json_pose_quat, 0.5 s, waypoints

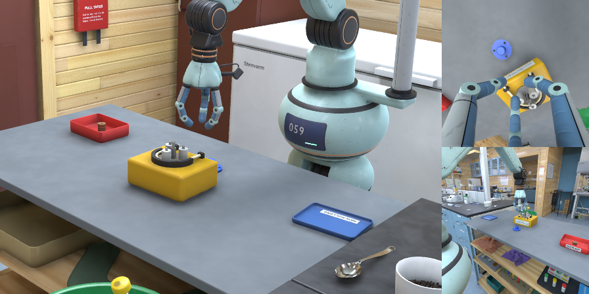R 556 8 148, 2 -1 -100, 85 52 1, 35, tips 0 -26 146, 22 13 147, -22 12 146. Base. Camera 1761 1098 680, -72 -61 -35, -66 75 5
{"arm": {"position": [0.556, 0.008, 0.148], "rotation": [0.011, 0.488, 0.873, 0.000], "gripper": 0.035, "thumb": [0.000, -0.026, 0.146], "index": [0.022, 0.013, 0.147], "middle": [-0.022, 0.012, 0.146]}, "base": [0.000, 0.000, 0.000]}

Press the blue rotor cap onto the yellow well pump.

{"arm": {"position": [0.509, -0.003, 0.124], "rotation": [0.005, 0.642, 0.766, 0.005], "middle": [-0.023, 0.012, 0.146]}}
